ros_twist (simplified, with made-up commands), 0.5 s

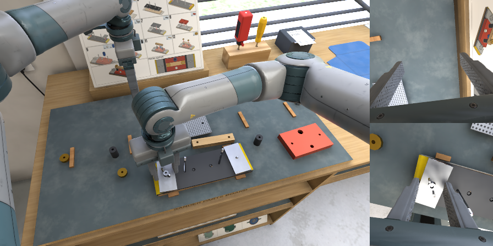R 435 105 62, 1 0 -100, 12 -99 0, 46. L 736 141 135, 0 0 -100, 100 0 0, 105. Base. Camera 162 124 632, 59 -16 -79, -26 -96 0

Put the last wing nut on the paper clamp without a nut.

right_twist: {linear: {x: 0.018, y: -0.055, z: 0.172}, angular: {x: 0.00, y: 0.01, z: 0.31}}
right_gripper: {position: 0.046}
left_twist: {linear: {x: -0.004, y: -0.002, z: -0.001}, angular: {x: 0.00, y: 0.00, z: 0.00}}
left_gripper: {position: 0.105}
cmd_vel: {linear: {x: 0.000, y: 0.000}, angular: {z: 0.000}}
